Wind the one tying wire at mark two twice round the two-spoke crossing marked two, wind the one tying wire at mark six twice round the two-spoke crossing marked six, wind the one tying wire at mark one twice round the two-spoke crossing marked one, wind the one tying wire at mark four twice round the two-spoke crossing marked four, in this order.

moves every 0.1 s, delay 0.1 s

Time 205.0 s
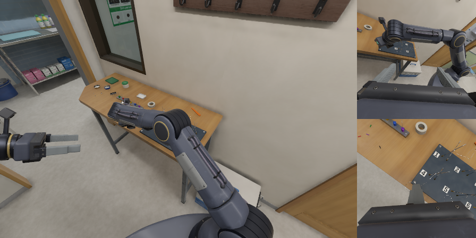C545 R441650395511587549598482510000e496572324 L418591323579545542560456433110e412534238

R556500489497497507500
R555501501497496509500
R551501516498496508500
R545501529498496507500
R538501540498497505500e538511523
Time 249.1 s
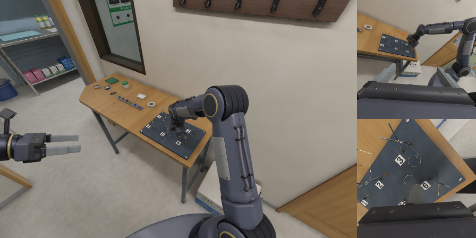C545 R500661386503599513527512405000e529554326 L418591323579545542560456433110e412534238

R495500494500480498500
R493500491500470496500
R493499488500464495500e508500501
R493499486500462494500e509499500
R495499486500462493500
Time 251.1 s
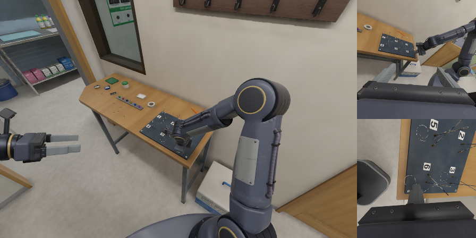C545 R506659363506595529527470591000e546545318 L417591323579545542560456433110e412534238

R517499500499462488500
R517499502499462487500
R517499504499462487500
R515499506499463487500
R514498508498463487500
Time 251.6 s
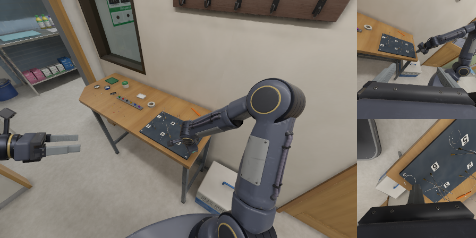C545 R514659364507595532458474587000e553545316 L417591323579545542560456433110e412534238

R513498510498463487500
R512499512498463487500
R511499513498462487500
R509498513498463487500
R506498512498467489500
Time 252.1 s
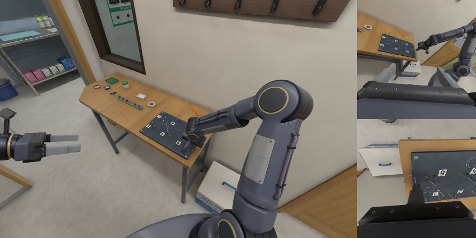C545 R520659370507594533410492542000e558547317 L417591323579545542560456433110e412534238

R504499509499475491500
R502499504499486495500
R501499501
hold
hold
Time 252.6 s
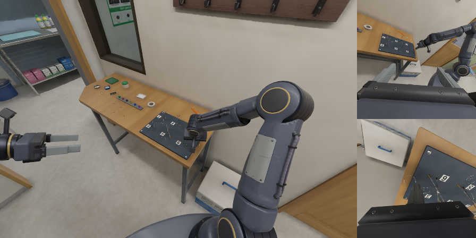C545 R521658374507594533401503513000e561549318 L417591323579545542560456433110e412534238

R500500497501500500515
R500498495
R500493493500500500500
R499485492
R499471492
R499462494
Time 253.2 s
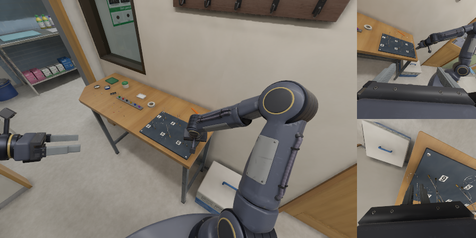C545 R521656371507594533401503513015e561547316 L417591323579545542560456433110e412534238

R500472496
R500488498
hold
hold
hold
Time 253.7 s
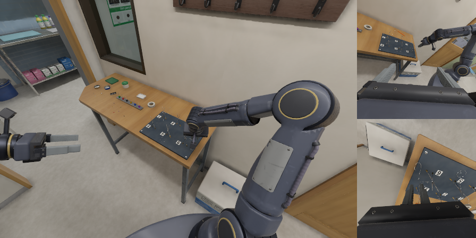C545 R521645370507594533401503513015e563543309 L417591323579545542560456433110e412534238

hold
R500497502501509504500
R499495506502520507500
R498493510504531511500
R496492512505538514500
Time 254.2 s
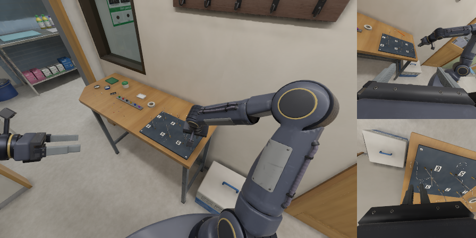C545 R520644372507594534405496531015e563543309 L417591323579545542560456433110e412534238

R494491514506540515500
R492492515506541516500
R491493517507542516500e491502507
R491494517507541517500
R490495518508541518500
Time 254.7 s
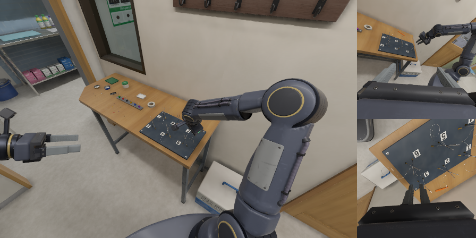C545 R516640380508592538454469583015e558542311 L417591323579545542560456433110e412534238

R490497518508540518500
R489498520509540518500
R489499520509541519500
R488501519510539520500
R488503518511538521500
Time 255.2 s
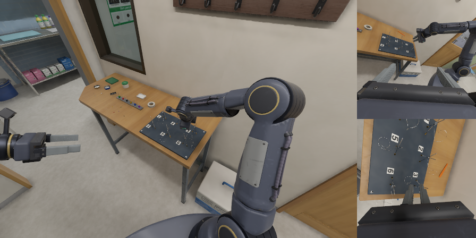C545 R511639390509588546531454583015e551544314 L417591323579545542560456433110e412534238

R489505518511538522500
R490507518511538523500
R491510517512536524500
R491514515513535525500
R493517513513532525500
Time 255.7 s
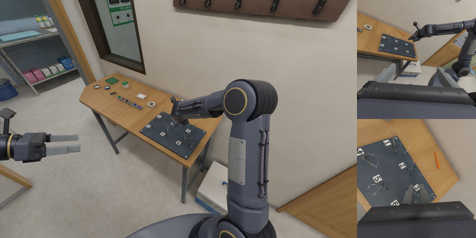C545 R506643399509582556584464540015e539546318 L418591323579545542560456433110e412534238

R496519510512527522500
R498520508511523520500
R499519506510518516500
R501514503507511511500
R501507500504505505500
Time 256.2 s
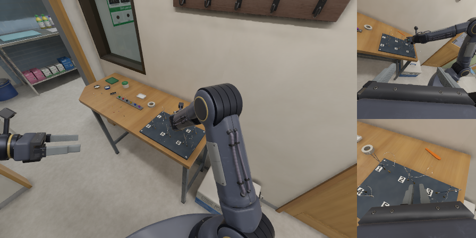C545 R503654405509572569599497490015e522550320 L418591323579545542560456433110e412534238

hold
hold
hold
R500493501497502501500
R496484503494504502500
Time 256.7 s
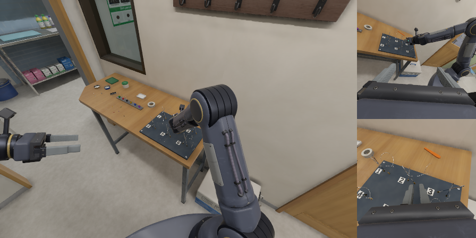C545 R503655405509571570599500488015e520551320 L418591323579545542560456433110e412534238

R489475509491505502500
R483472514489505502500
R479473519488505503500
R476475523488505503500
R476482525487505503500
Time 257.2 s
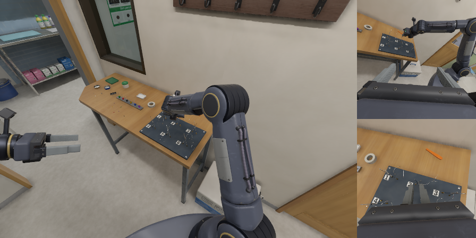C545 R495642412511582555598501478015e528552324 L417591323579545542560456433110e412534238

R479488525487505503500
R486497520489505503500
R494505514492504502500
R501518511496502501500
R504527512
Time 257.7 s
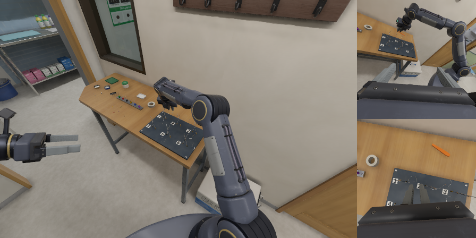C545 R488640422512592537596500470015e523568335 L418591323579545542560456433110e412534238

R505529511
R504522509
R502511505
R502503501500500500500
hold
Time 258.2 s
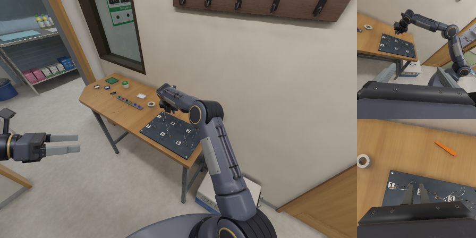C545 R489651427512592537596500471015e522576340 L418591323579545542560456433110e412534238

hold
R501499499500500500485
hold
hold
R500500499
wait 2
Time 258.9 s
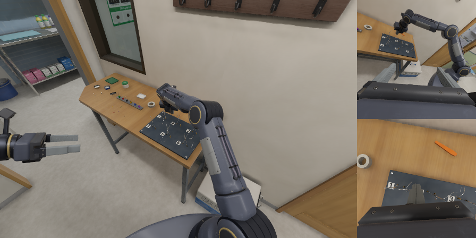C545 R489651427512592537596500471000e522577340 L418591323579545542560456433110e412534238

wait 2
R500499498
R495499491500496501500
R488498484499492501500
R477498480498487500500
R468499480498483500500
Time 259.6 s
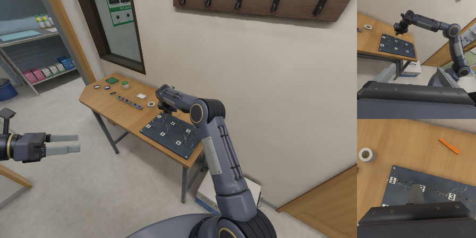C545 R485651423508593537597500478000e522574339 L418591323579545542560456433110e412534238

R462500487498481501500
R461500495499480501500
R463500506501480500500
R465499513504481500500
R470498520508482502500
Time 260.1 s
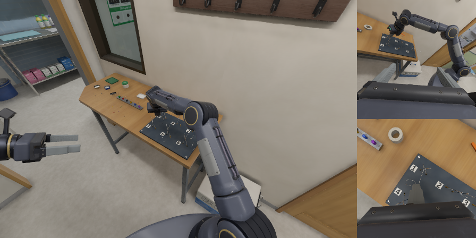C545 R466651420496593537599500512000e517577339 L418591323579545542560456433110e412534238

R477498525512484503500
R486498532515488504500
R493498535516491505500
R504498539515494506500
R514498540514497506500
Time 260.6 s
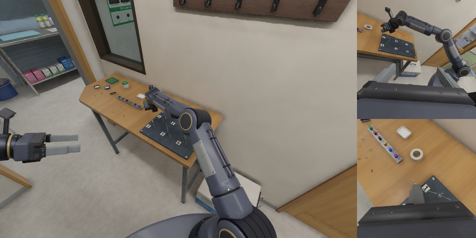C545 R457651435481582554594499534000e514586341 L418591323579545542560456433110e412534238

R525498536510499504500
R532498529
R539498519
R542499509499501500500
R543499497495504499500e528488504
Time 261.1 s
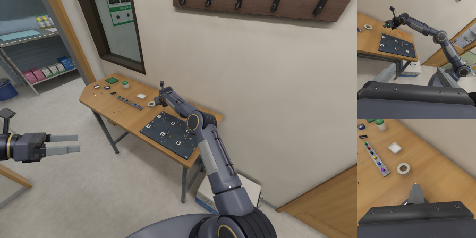C545 R471651450477575562593500536000e521594345 L418591323579545542560456433110e412534238

R544499488491508497500
R538500477489510496500
R531500468488512497500
R522500461488515498500
R514499459489516498500
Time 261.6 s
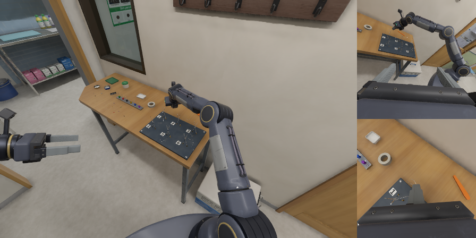C545 R490651441489585551598501520000e532583344 L418591323579545542560456433110e412534238

R505499465491514498500
R501499475494511499500
R499500487496506500500
hold
hold
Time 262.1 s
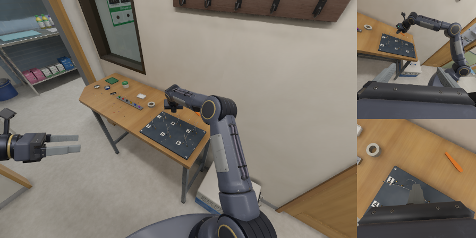C545 R492651428499591542600500502000e532573340 L418591323579545542560456433110e412534238

R501499499
R501499500
R502499505502497500500
R502500512505494500500
R501501521507490500500
R497501527508488501500
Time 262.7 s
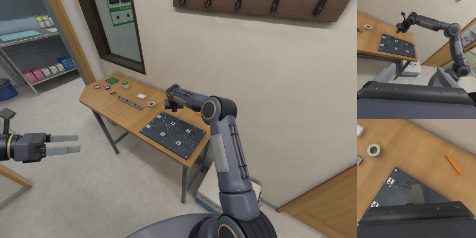C545 R492651430498590543600500504000e532574341 L418591323579545542560456433110e412534238

R492500531509488502500
R485500531510488502500
R478500527509489502500
R473500522508491502500
R467499515508492503500
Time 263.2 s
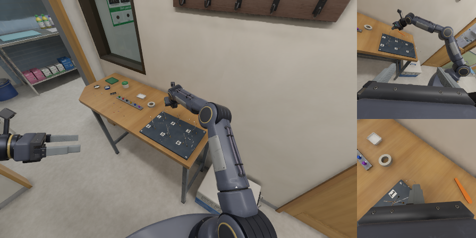C545 R486652446485582555597500526000e531586345 L418591323579545542560456433110e412534238

R466499509508494503500
R471499503506496502500
R479499499504498501500
R490498498502499501500
hold
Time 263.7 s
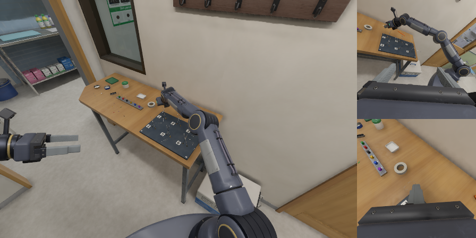C545 R471652450477575562594500535000e522594346 L418591323579545542560456433110e412534238

R501499498
hold
hold
R493498496
R485498492499500499500
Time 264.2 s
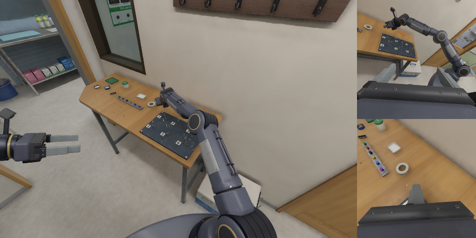C545 R470652450476575562593500536000e522594346 L418591323579545542560456433110e412534238

R477498484497501498500
R475498477495502496500
R478497470494504492500
R486498467493507489500
R495499465492508488500
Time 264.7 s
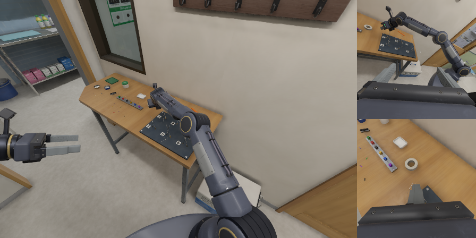C545 R460651442483580558594496533000e513592343 L418591323579545542560456433110e412534238

R503500464491509488500
R511500467490512489500
R517501472490514492500
R524501476492516496500e505493500
R531501480494517500500e516483502
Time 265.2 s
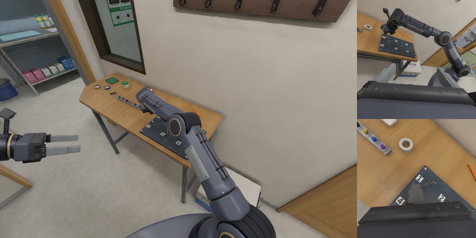C545 R461652426508589546597482517000e505588338 L418591323579545542560456433110e412534238

R535499487496518504500
R537499493498517507500
R536500502500514510500
R535499510502512511500
R531499520503509508500
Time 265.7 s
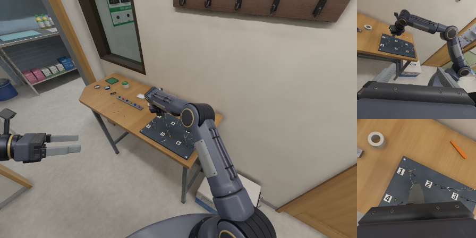C545 R478652421513592537599491490000e517577339 L418591323579545542560456433110e412534238

R524499525503506505500
R515499525503503502500
R508499520503501501500
R503499511
R502499503
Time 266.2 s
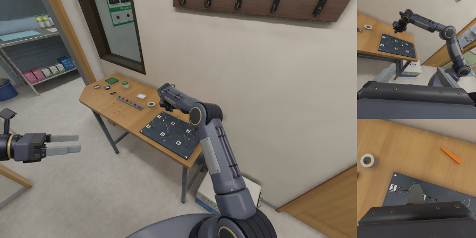C545 R488652432509591541598500479000e522581342 L418591323579545542560456433110e412534238

hold
R501499499
R501499499500500500530
hold
hold
hold
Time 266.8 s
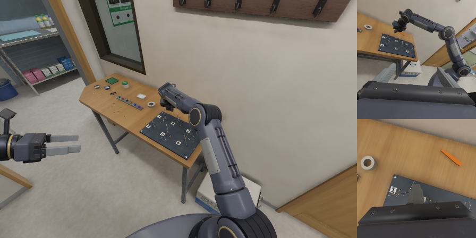C545 R489652433509591541598500479000e522582342 L418591323579545542560456433110e412534238

hold
hold
hold
hold
R500498499
R500491498
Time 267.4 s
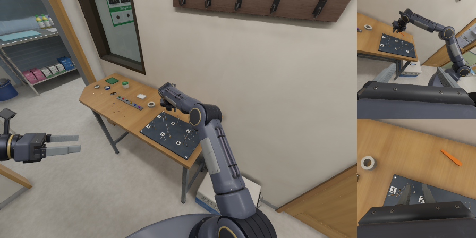C545 R489652433509591541598500479030e522582342 L418591323579545542560456433110e412534238

R500482496
R500470496
R501465497
R501474499
R501490499
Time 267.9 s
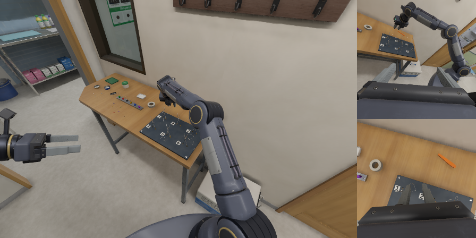C545 R488640432508591541598500479030e522577340 L418591323579545542560456433110e412534238

hold
hold
hold
R499493492500499500485
R496486483500498500500
R491484470501497500500
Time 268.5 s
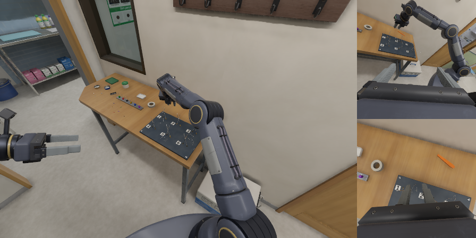C545 R488639432509591541598500480030e522576340 L418591323579545542560456433110e412534238

R487488461500497500500
R485493455500497500500e509470481
R485498455500497500500e507474481
R484502454500496500500
R485505458499496500500
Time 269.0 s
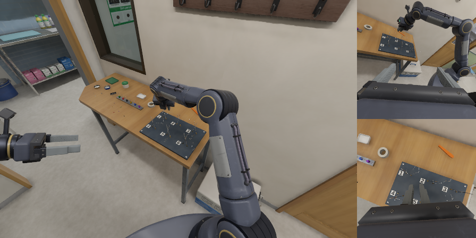C545 R481634412506590542599500485015e527559330 L418591323579545542560456433110e412534238

R488511468499496500500
R493516482499497500500
R498524498
R501529508
R502528512
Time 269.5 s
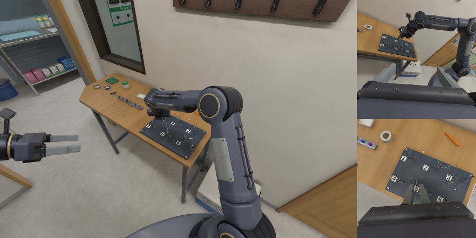C545 R476640400504591542600500491015e525555326 L418591323579545542560456433110e412534238

R502522510
R502511505
R502503501
hold
hold
